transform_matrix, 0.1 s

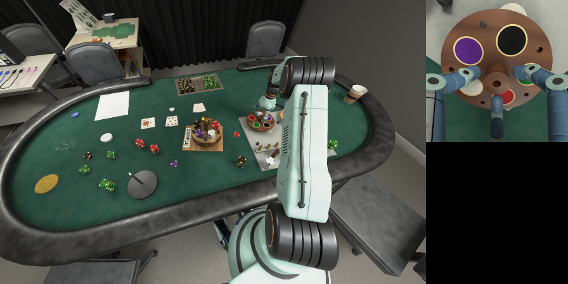R 474 -371 838, 0 0 -100, -1 100 0, 50, tips 0 -33 146, 29 16 146, -28 16 146. Base. Camera 39 179 1477, 51 -25 -83, -44 -90 0
matrix: -1.000 -0.008 -0.004 0.474 -0.008 1.000 0.000 -0.371 0.004 0.000 -1.000 0.838; gripper: 0.050; thumb: 0.000 -0.033 0.146; index: 0.029 0.016 0.146; middle: -0.028 0.016 0.146
base: 0.000 0.000 0.000

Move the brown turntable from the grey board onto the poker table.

matrix: -1.000 -0.008 -0.003 0.475 -0.008 1.000 0.000 -0.370 0.003 0.000 -1.000 0.828; index: 0.029 0.017 0.146; middle: -0.029 0.017 0.146
